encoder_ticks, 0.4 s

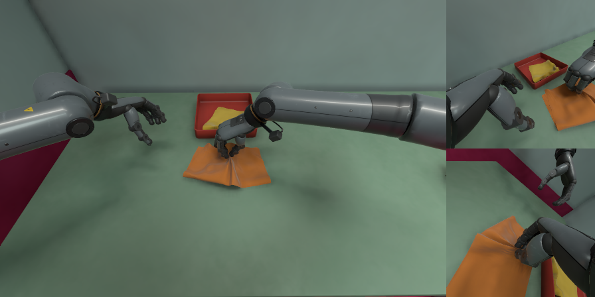R joints 75 57 -79 106 106 -44 -32, 535 -20 53, -1 2 -100, 6 100 2, 0, tips 17 41 122, 24 56 124, 6 57 124, -13 53 121. L joints 42 90 -47 126 80 -38 52, 551 193 138, -7 -44 -89, -99 16 0, 70, tips 17 -3 123, 27 -89 125, 6 -90 125, -16 -90 121. Torso joints 585. Base. Head 0 49. Camera 128 0 537, 66 0 -75, 0 -100 0
2899,2692,1148,3253,3254,1542,1688,0,17,41,122,24,56,124,6,57,124,-13,53,121,2522,3068,1508,3485,2953,1619,2645,70,17,-3,123,27,-89,125,6,-90,125,-16,-90,121,585,0,0,2048,2047,2602

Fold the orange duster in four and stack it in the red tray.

2928,2708,1165,3267,3279,1510,1706,0,19,53,117,23,48,121,6,54,122,-13,52,121,2523,3069,1508,3485,2953,1618,2645,70,17,-4,123,27,-89,125,6,-89,125,-16,-90,121,584,0,0,2048,2047,2602
